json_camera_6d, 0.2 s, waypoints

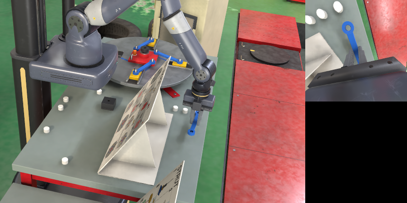R 163 75 1636, -9 83 56, 95 23 -19, 15. Base. Camera 1011, 9 -83 -56
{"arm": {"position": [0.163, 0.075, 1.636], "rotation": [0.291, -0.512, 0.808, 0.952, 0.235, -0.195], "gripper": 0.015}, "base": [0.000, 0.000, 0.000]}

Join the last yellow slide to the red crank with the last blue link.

{"arm": {"position": [0.164, 0.071, 1.633], "rotation": [0.292, -0.520, 0.802, 0.952, 0.235, -0.194], "gripper": 0.001}, "base": [0.001, 0.000, 0.000]}
